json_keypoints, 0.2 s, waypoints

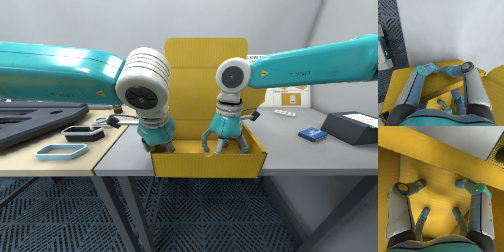R 465 -95 835, 0 0 -100, -90 44 1, 76, tips 0 -45 123, 43 0 123, 0 44 123, -43 0 123. L 467 80 865, 47 8 -88, 57 73 38, 13, tips 0 12 116, 11 0 123, 0 -14 117, -15 0 119. Base. Head 0 29. Camera 166 0 1088, 88 0 -48, 0 -100 0
{"right": {"points": [465.3, -95.3, 954.8, 507.8, -116.1, 834.6, 422.1, -73.5, 835.1], "thumb": [0.0, -44.6, 122.8], "index": [43.1, 0.0, 122.7], "middle": [0.0, 44.5, 123.0], "ring": [-43.1, 0.0, 122.8]}, "left": {"points": [410.2, 70.5, 970.7, 476.5, 92.1, 871.6, 457.7, 68.2, 859.3], "thumb": [0.0, 12.4, 116.3], "index": [11.0, 0.0, 122.5], "middle": [0.0, -13.8, 117.0], "ring": [-14.8, 0.0, 119.4]}, "base": [0.0, 0.0, 0.000], "head": [0.001, 0.500]}

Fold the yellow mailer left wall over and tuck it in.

{"right": {"points": [462.9, -98.1, 942.2, 506.5, -118.8, 822.0, 419.5, -75.0, 822.4], "thumb": [0.0, -44.8, 123.1], "index": [51.1, 0.0, 124.8], "middle": [0.0, 46.4, 124.0], "ring": [-42.6, 0.0, 123.8]}, "left": {"points": [412.7, 70.3, 968.5, 474.8, 87.5, 866.8, 463.5, 72.8, 859.3], "thumb": [0.0, 9.4, 115.3], "index": [-5.0, 0.0, 114.6], "middle": [0.0, -7.8, 114.1], "ring": [-3.8, 0.0, 114.5]}, "head": [-0.001, 0.500]}
